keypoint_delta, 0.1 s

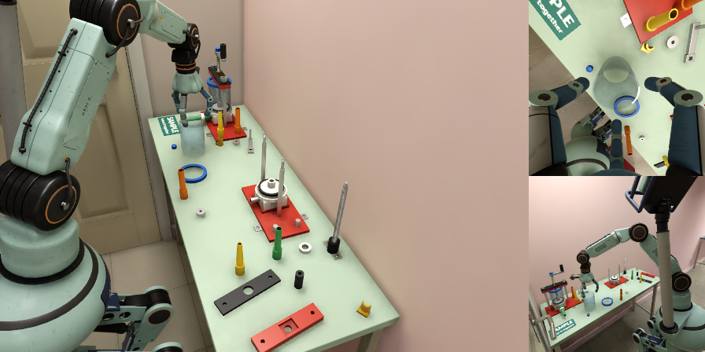R -219 598 1103, 0 100 0, 78 0 -63, 89, tips 0 -52 147, 45 26 146, -46 26 147. Base. Camera 741, 2 60 80, 100 -3 0

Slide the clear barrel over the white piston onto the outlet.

R499504500497499505504500499t500500500i500500500m500500500 B500500500
